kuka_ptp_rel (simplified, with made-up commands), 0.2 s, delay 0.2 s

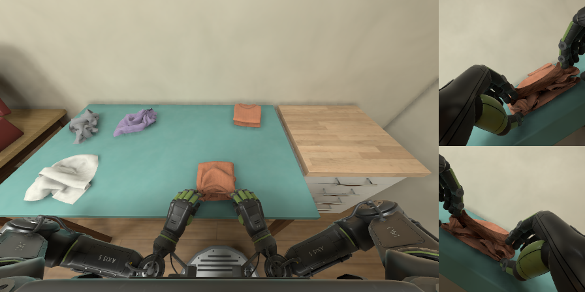R joints 43 41 -123 127 -71 -88 113, 313 -55 833, 72 36 -60, 59 14 79, 23, tips 15 28 125, 21 66 126, 4 66 125, -13 66 122, -28 68 109. L joints 35 49 -114 128 -76 -79 114, 312 80 832, 71 -35 -61, -60 14 -79, 23, tips 15 -28 124, 21 -66 126, 4 -66 126, -13 -66 122, -27 -68 109. Torso joints 401. Base. Head 0 48. Camera 99 0 1369, 67 0 -74, 0 -100 0

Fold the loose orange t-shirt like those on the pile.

R: PTP_REL {A1 0.66, A2 1.72, A3 0.09, A4 4.09, A5 2.49, A6 0.38, A7 -2.08}
L: PTP_REL {A1 1.47, A2 1.71, A3 -0.62, A4 4.40, A5 3.74, A6 0.27, A7 -2.90}
L: GRIP(23.7)
